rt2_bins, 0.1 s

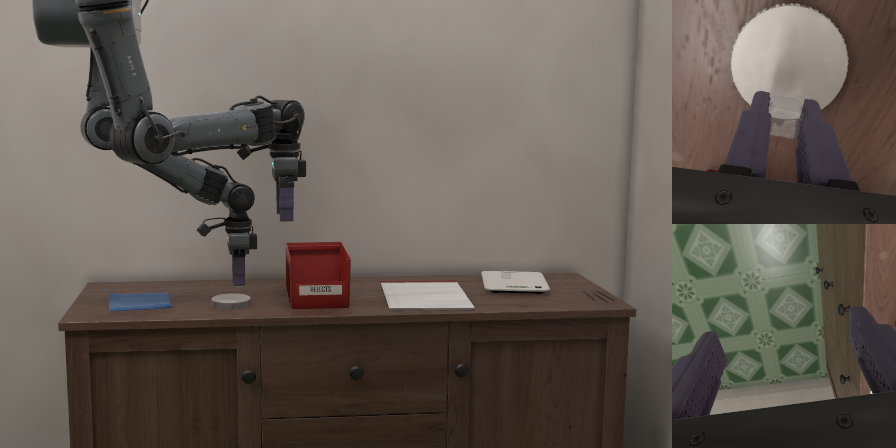R 391 33 1075, 0 0 -100, 0 100 0, 94. L 294 314 864, 0 0 -100, -4 100 0, 23. Base. Camera 247 -1971 1380, 13 98 -16, 99 -13 0

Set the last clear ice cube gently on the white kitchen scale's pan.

0 128 128 128 128 128 128 0 128 129 144 126 128 130 200 128 128 128
